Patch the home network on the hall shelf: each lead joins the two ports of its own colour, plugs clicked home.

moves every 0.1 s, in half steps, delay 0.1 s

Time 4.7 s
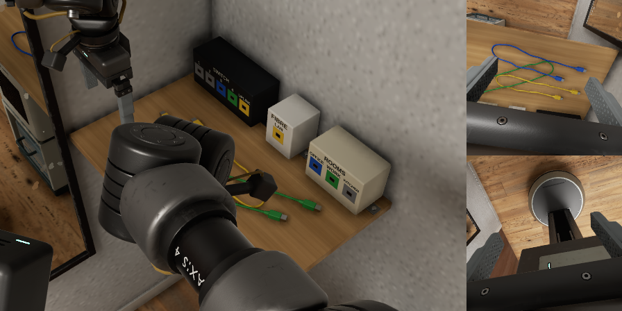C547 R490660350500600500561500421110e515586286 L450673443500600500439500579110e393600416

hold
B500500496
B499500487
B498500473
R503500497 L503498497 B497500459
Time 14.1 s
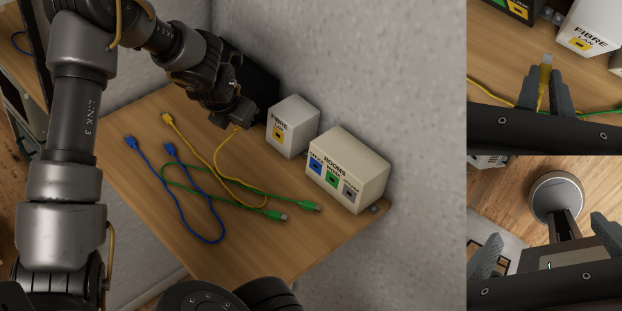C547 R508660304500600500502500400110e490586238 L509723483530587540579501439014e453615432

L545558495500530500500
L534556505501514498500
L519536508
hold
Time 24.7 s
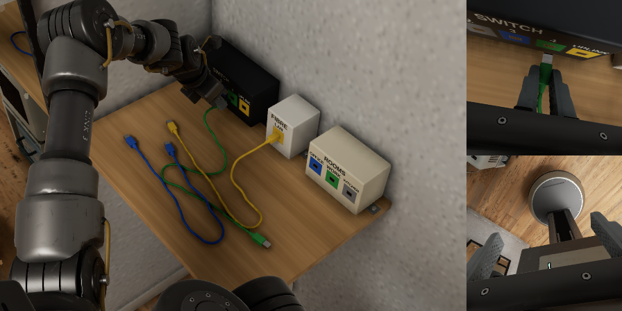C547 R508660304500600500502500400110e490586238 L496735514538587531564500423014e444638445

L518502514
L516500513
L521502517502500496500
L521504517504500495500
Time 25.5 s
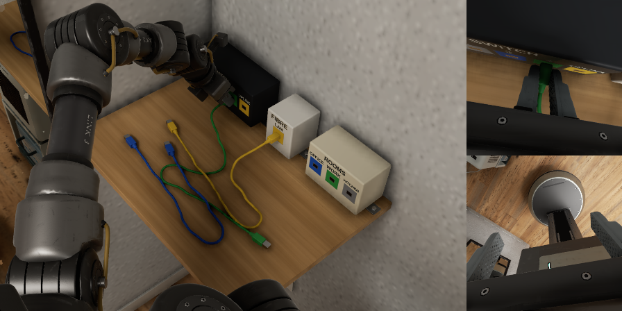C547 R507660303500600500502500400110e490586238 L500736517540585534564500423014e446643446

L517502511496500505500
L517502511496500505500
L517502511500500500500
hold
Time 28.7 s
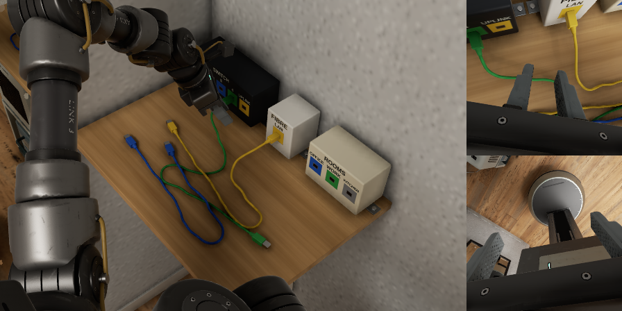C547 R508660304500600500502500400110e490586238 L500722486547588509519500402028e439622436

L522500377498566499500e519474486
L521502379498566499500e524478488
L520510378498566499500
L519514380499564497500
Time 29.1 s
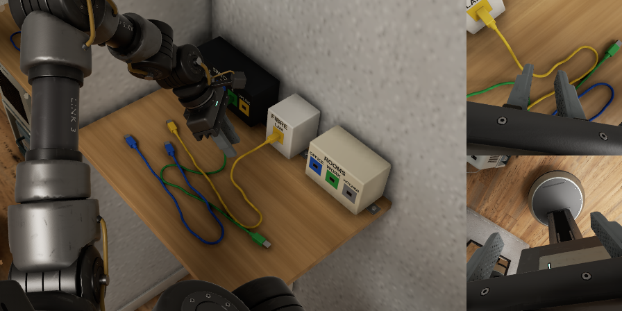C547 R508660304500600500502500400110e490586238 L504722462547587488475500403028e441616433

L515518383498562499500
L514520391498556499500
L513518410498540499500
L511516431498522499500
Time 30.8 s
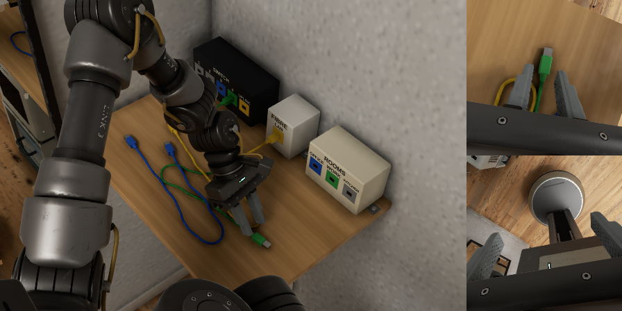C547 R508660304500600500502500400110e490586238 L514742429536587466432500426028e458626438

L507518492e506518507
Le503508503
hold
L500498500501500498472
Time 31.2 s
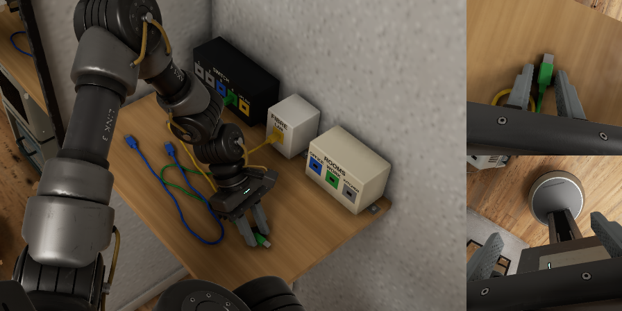C547 R508660304500600500502500400110e490586238 L516746427537587466433500426028e459630440

hold
hold
hold
hold
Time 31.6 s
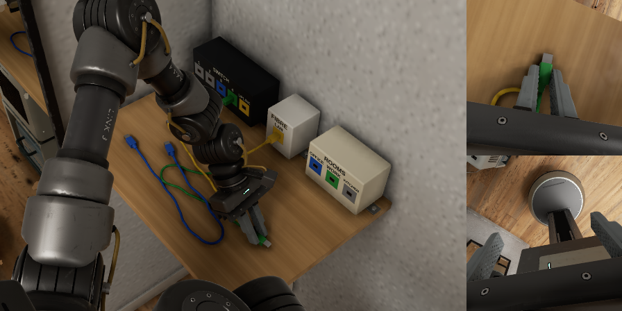C547 R508660304500600500502500400110e490586238 L516746427537587467433501426014e459630440

hold
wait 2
L500474500500494500500
L502450501500486500500
L504436502500472500500
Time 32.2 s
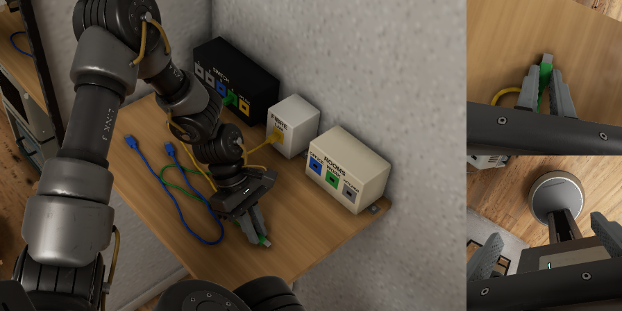C547 R508660304500600500502500400110e490586238 L516743427538587468434501425014e458626439

L505438504500460500500
L510444508500450500500
L516448513500448500500e486454471
L523454518498448499500
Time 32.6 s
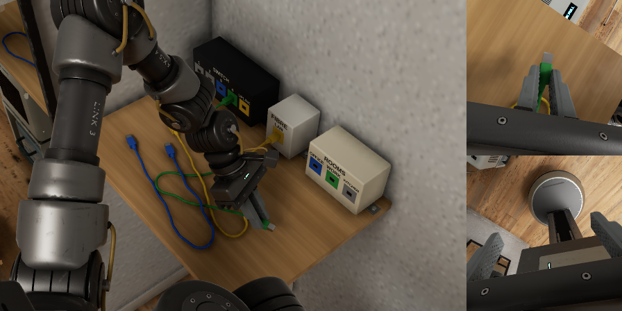C547 R508660304500600500502500400110e490586238 L517733428545587477453501412014e454619435

L532460522498450499500
L539470527500450500500
L542478530500448500500
L544488531500448500500
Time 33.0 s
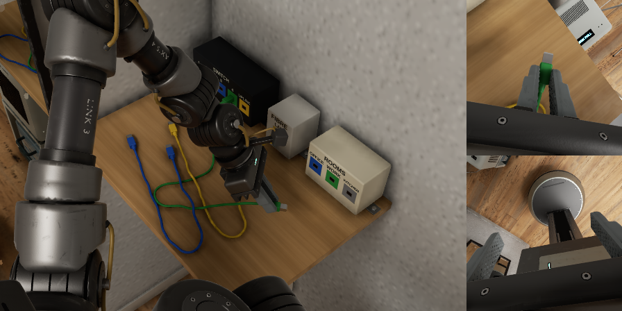C547 R508660304500600500502500400110e490586238 L523725432550586493486500401014e454612430

L547494532500448500500e554490483
L547500534500448500500
L545506533500448500500e558506491
L541512532500448500500e551520502
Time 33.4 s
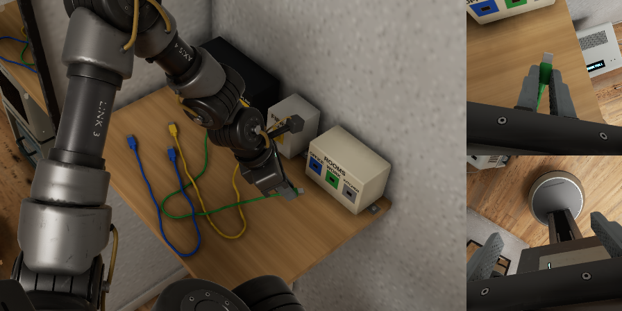C547 R508660304500600500502500400110e490586238 L532724439549586510521500402014e463611427

L540518534500448500500e559522498
L539528536500450500500
L538536533502454501500e572536497
L536542528502470501500e550548514
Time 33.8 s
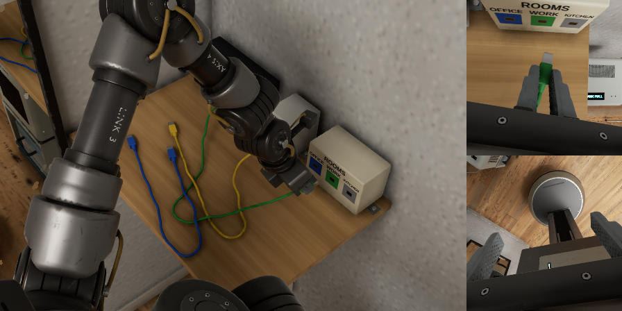C547 R508660304500600500502500400110e490586238 L540727445543587526552499415014e475615427

L530544523500486500500
L515530517
hold
L500498500501500498500
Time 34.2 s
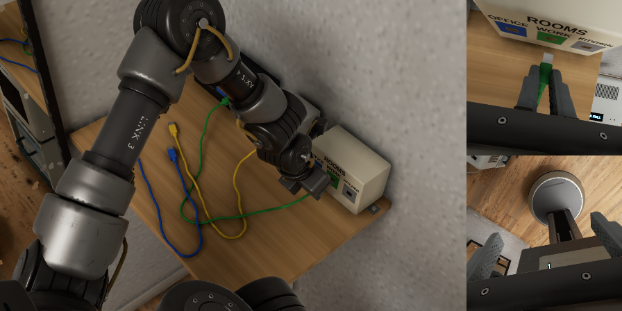C547 R508660304500600500502500400110e490586238 L545735450538587532564500423014e483623429

L500498496
hold
hold
hold
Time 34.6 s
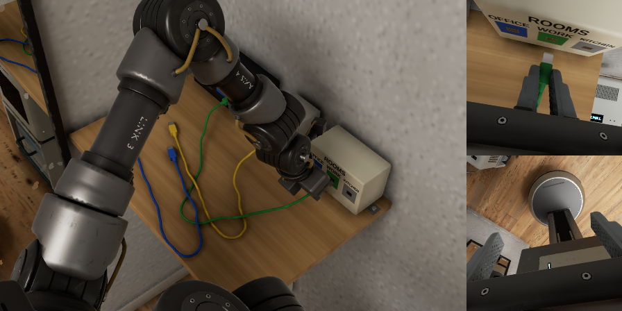C547 R508660304500600500502500400110e490586238 L545735450539586532564500423014e483623429

L508500507
L518502514
L522502515
L520502515
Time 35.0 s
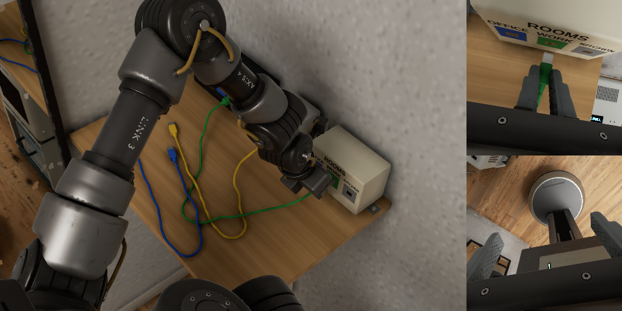C547 R508660304500600500502500400110e490586238 L547735451539586532564500423014e483624429

L517500516
L515502515
L517504516503498497500
L521506517504498495500
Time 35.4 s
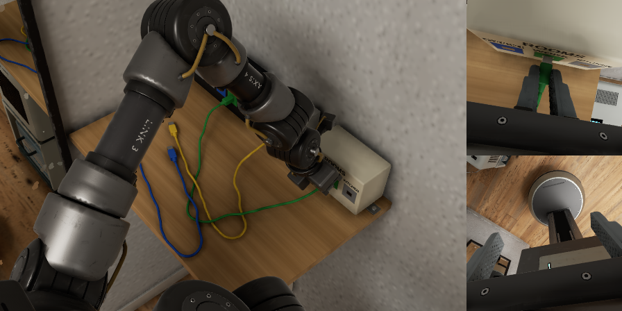C547 R508660304500600500502500400110e490586238 L550736454539587532563500423014e485625429

L521506517505500493500
L520506519505500493500
L515506515503500497500
L515504515499500502500
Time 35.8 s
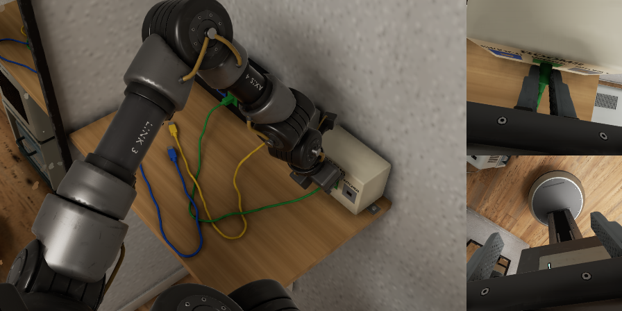C547 R507660303500600500502500400110e490586238 L551736455540585533564500423014e486627430

L515504515496500505500
L515502515496500505500
L515504515500498500500
L514504512
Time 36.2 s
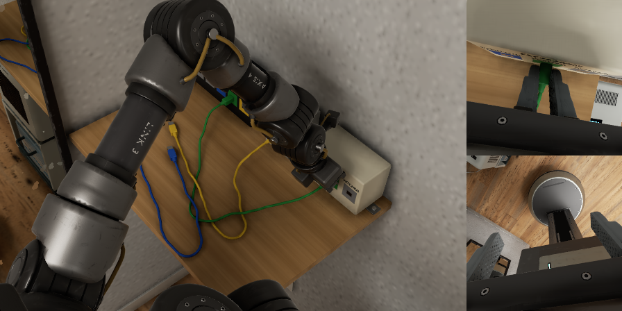C547 R507660303500600500502500400110e490586238 L551736455537588530564500423014e487627429

L511502509
L506500507
L501498503501500498500
L498498499
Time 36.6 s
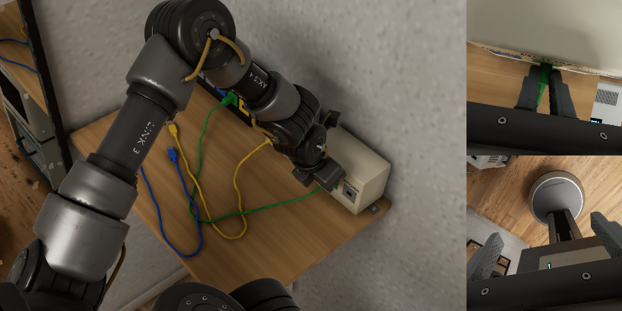C547 R508660304500600500502500400110e490586238 L552736455537588530564500423014e487626429

hold
hold
hold
L500498500500500500500
L500500500500500500514
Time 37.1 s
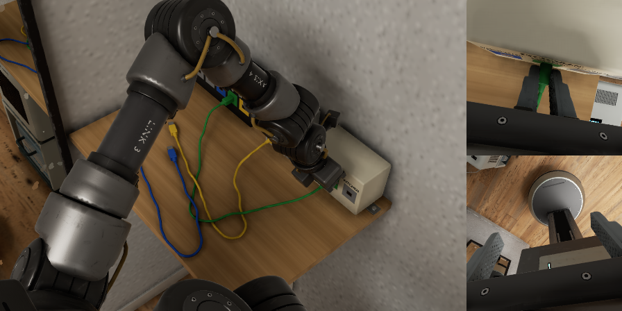C547 R508660304500600500502500400110e490586238 L551736455537588530564500423014e486626429

hold
hold
hold
L498496499
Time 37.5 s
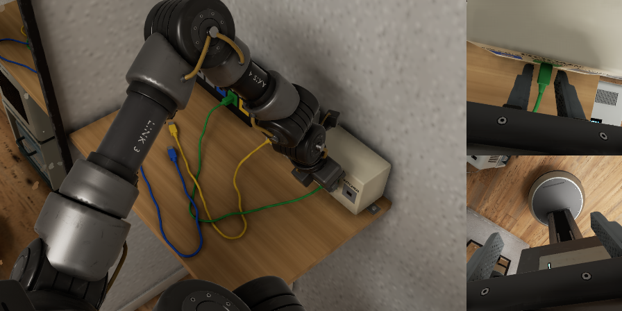C547 R508660304500600500502500400110e490586238 L551736455537588530564500423028e486626429

L492478493
L482458486
L460438486500494500500
L437430496500484500500e447440482
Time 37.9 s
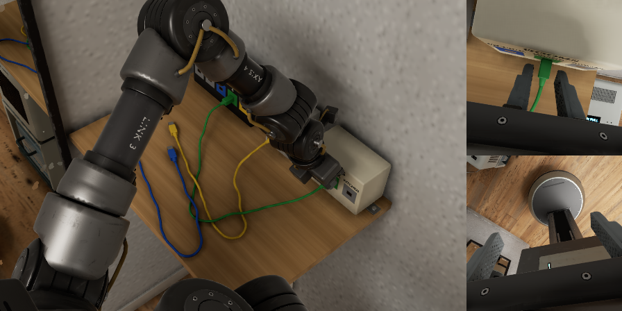C547 R508660304500600500502500400110e490586238 L549731454537588530564499423028e484623429

L412448520502466501500
L392472547502450501500
L384492563502442501500
L382500571500440500500
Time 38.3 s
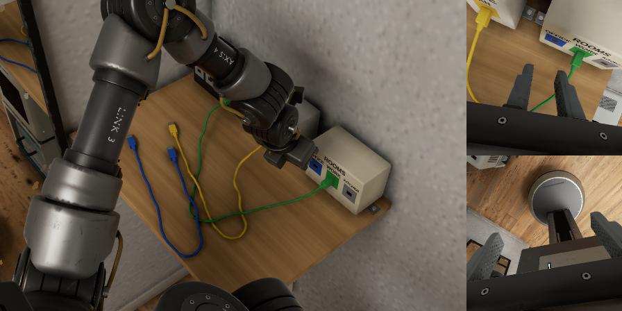C547 R508660303500600500502500400110e490586238 L532722459529587539581500441028e473614427

L380500572500438500500e464492505
L381500570502438501500
L380500565502440501500
L384504563502442501500
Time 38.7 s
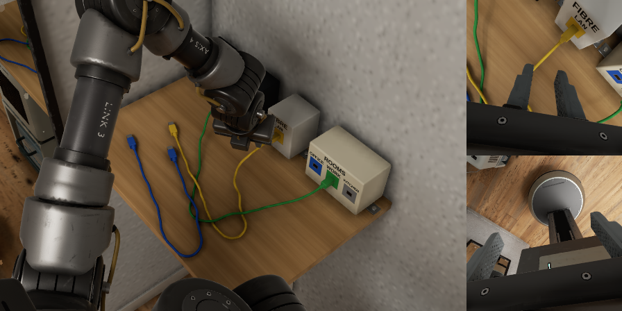C547 R508660304500600500502500400110e490586238 L509722472511587548597500477028e465612428

L386510561501442503500
L391514561501444503500
L397520557502448501500e487520516
L403520551502454501500
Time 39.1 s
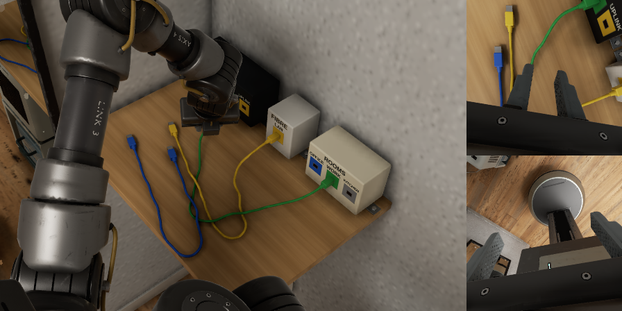C547 R508660304500600500502500400110e490586238 L487724484492587549599500515028e459614431

L423518540502470501500
L442512530502484501500
L467508517
L487504505500498500500
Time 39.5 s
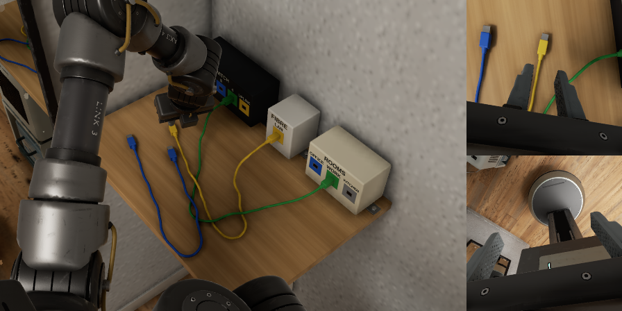C547 R508660304500600500502500400110e490586238 L473727492483587547594500534028e455618434

L500500500
hold
hold
hold
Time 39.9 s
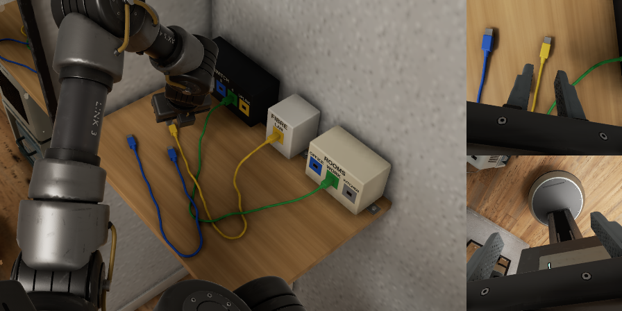C547 R508660304500600500502500400110e490586238 L472728492483587547594500534028e455618434

L497514507
L493530517500502500500
L489550528500504500500
L488560534500506500500
L488562534
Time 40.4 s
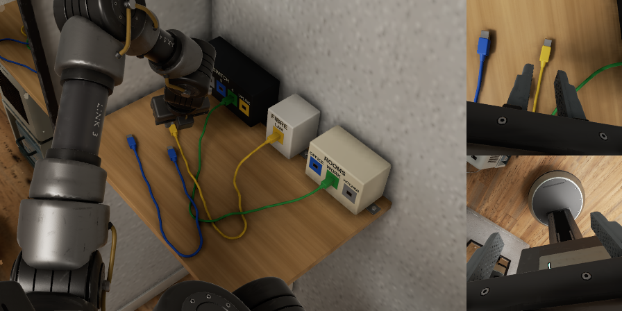C547 R508660304500600500502500400110e490586238 L471734495484587547595500532028e454625438

L490556530
L491542522
L493530517
L496516509
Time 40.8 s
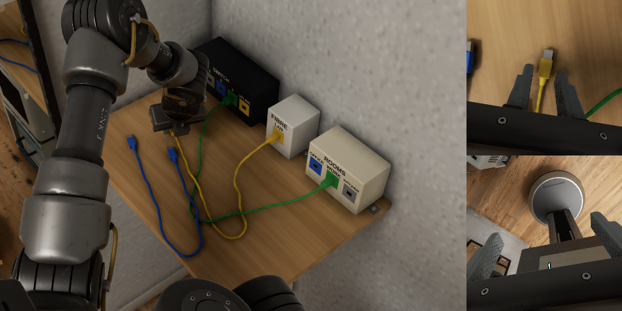C547 R508660304500600500502500400110e490586238 L469744501484587547595500531028e454633442

hold
L500500500
L501498498500500500472
hold
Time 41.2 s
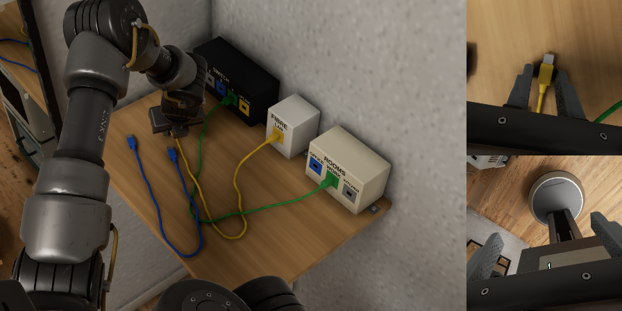C547 R508660304500600500502500400110e490586238 L469746502485587547595500531028e454635443

hold
L500500500
hold
hold
L500478500500506500500
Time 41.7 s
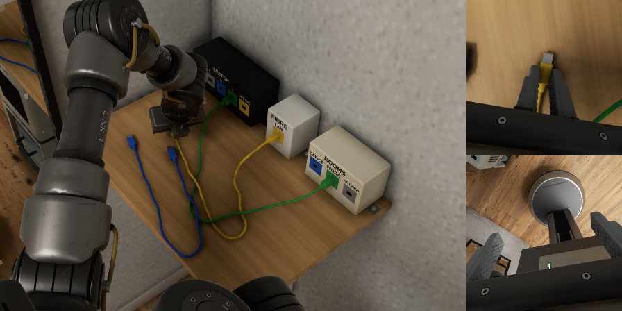C547 R508660304500600500502500400110e490586238 L469746502485587547595500531014e454635443

L502456501500514500500
L504440500500528500500
L510442497500538500500e485442472
L516446498500546500500
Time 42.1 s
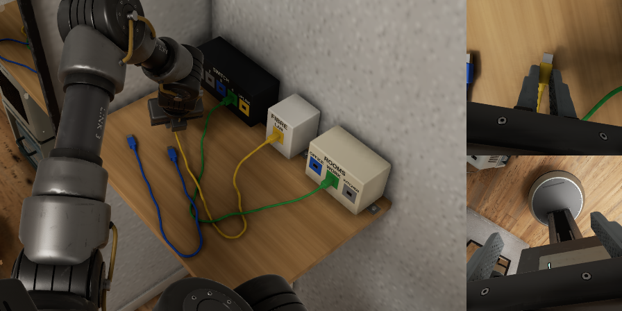C547 R508660304500600500502500400110e490586238 L469739502489587548597500522014e453629440

L522450500500548500500
L530456500500550500500
L538462496500550500500
L547472496500548500500
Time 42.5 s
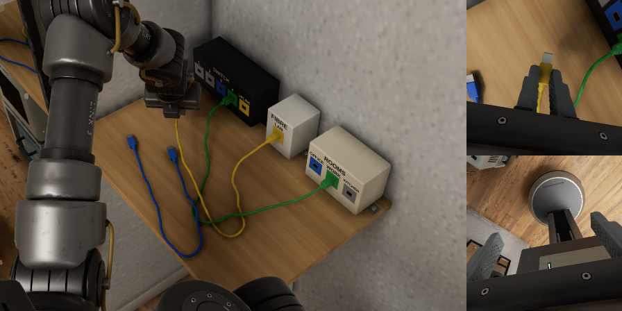C547 R508660304500600500502500400110e490586238 L473730502504587550600500491014e449619435

L554482494501548498500
L556494495501548498500
L556502495500548500500
L555508497498548499500
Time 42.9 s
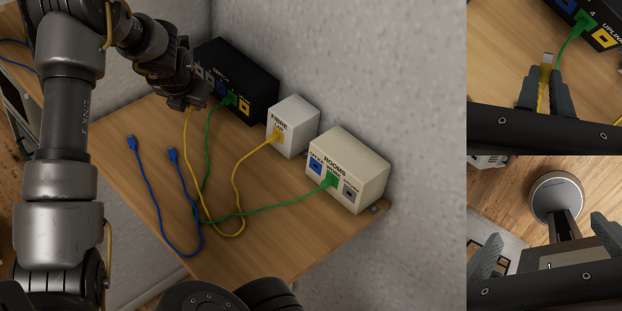C547 R508660304500600500502500400110e490586238 L484726501522586545590500456014e447618435

L556514499498548499500
L552522504500548500500
L551530508500544500500
L544536514501530498500
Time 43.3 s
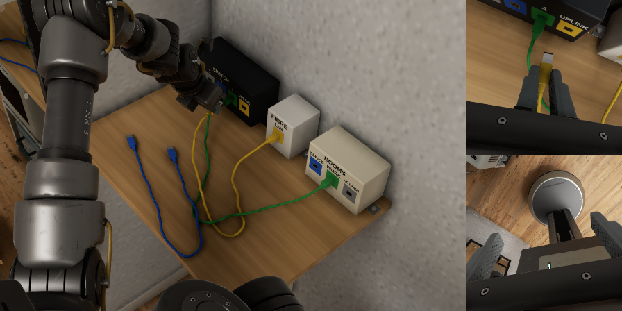C547 R508660304500600500502500400110e490586238 L494728501533587537574500432014e447623437

L536538517
L519526512
L507510505500500500500
hold
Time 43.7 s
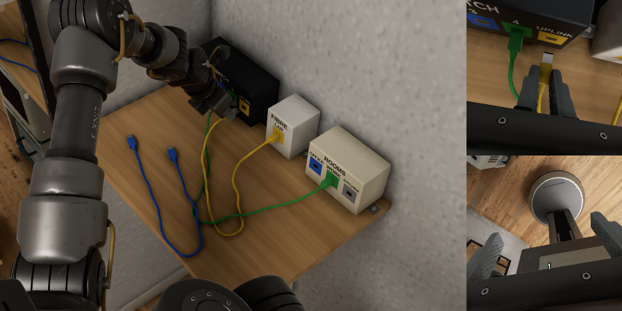C547 R508660304500600500502500400110e490586238 L501735504539587532564500423014e450631442

hold
hold
hold
L510502506
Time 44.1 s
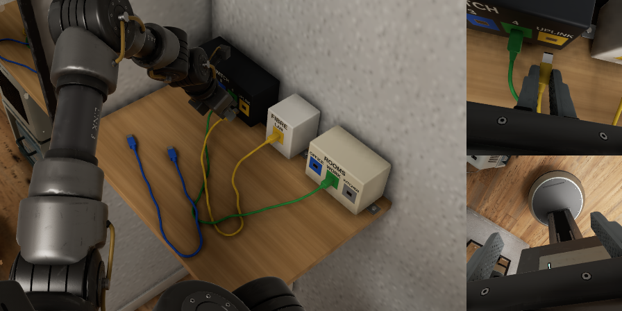C547 R508660304500600500502500400110e490586238 L501735504539587532564500423014e450631442

L519502512
L522502515
L519500517
L518500514
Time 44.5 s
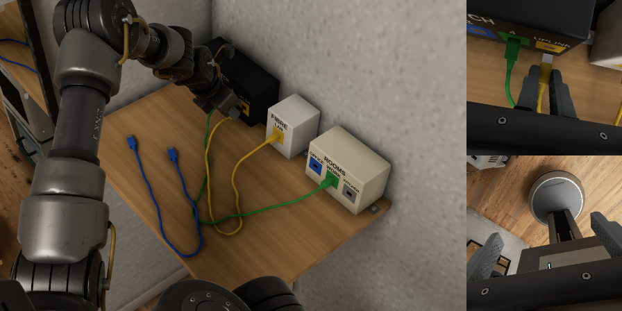C547 R508660304500600500502500400110e490586238 L503735506538587532564500423014e451633443

L518502514503500499500
L518504514503500497500
L521506517504500495500
L521506517505500493500
